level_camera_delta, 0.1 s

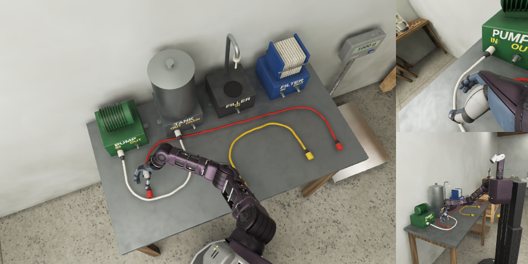R -282 1390 377, -19 59 -78, -72 46 53, 46, tips 13 10 104, 20 69 105, 5 69 105, -9 34 55, -18 33 50. Base. Camera 1488, -3 91 41, 100 3 0

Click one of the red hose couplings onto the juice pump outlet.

R505504495510476509501t499499500i500500500m500500500r500499499l500500500
